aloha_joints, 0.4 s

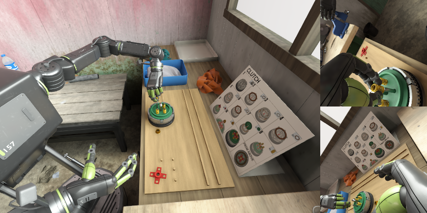R joints 34 23 -24 123 65 -62 87, 430 27 1077, -19 97 -11, 96 16 -24, 96, tips 15 -12 123, 21 106 124, 4 106 125, -13 107 122, -28 104 102. L joints 69 87 -72 86 133 -78 -102, 403 438 933, 24 -10 -96, 1 100 -10, 8, tips 15 -34 124, 24 -57 126, 6 -57 125, -10 -41 58, -22 -41 53. Torso joints 382. Base. Camera 648 -151 1477, -26 68 -69, 95 32 -4
[1.198, 1.511, -1.248, 1.500, 2.319, -1.353, -1.778, 0.08, 0.015, -0.034, 0.124, 0.024, -0.057, 0.126, 0.006, -0.057, 0.125, -0.010, -0.041, 0.058, -0.022, -0.041, 0.053, 0.592, 0.403, -0.422, 2.148, 1.138, -1.076, 1.517, 1.00, 0.015, -0.012, 0.123, 0.021, 0.106, 0.124, 0.004, 0.106, 0.125, -0.013, 0.107, 0.122, -0.028, 0.104, 0.102, 0.382, 0.000, 0.000, 0.000]

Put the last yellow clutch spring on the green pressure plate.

[1.192, 1.512, -1.251, 1.515, 2.313, -1.335, -1.774, 0.00, 0.015, -0.041, 0.122, 0.023, -0.053, 0.124, 0.006, -0.054, 0.124, -0.010, -0.041, 0.057, -0.021, -0.041, 0.053, 0.592, 0.403, -0.423, 2.147, 1.137, -1.076, 1.517, 1.00, 0.015, -0.012, 0.123, 0.021, 0.106, 0.124, 0.004, 0.106, 0.125, -0.013, 0.107, 0.122, -0.028, 0.104, 0.102, 0.382, 0.000, 0.000, 0.000]
